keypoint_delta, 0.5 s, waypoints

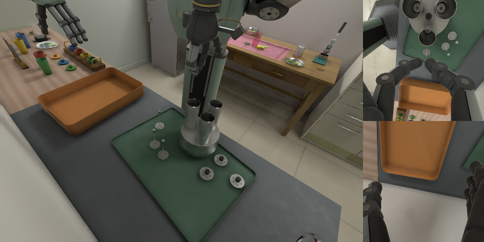R -385 223 599, 0 100 0, 93 0 -36, 126, tips 0 -75 145, 23 74 147, 0 74 147, -23 74 147. L 64 233 446, 3 100 6, -52 7 -85, 3, tips 0 11 145, 23 -103 129, 0 -10 147, -23 -103 129. Base. Camera 560, 5 71 70, 100 -7 0

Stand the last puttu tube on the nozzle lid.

R500500500 L498618502497501495501500503t500500500i500499500m500500500r500499500 B500500500
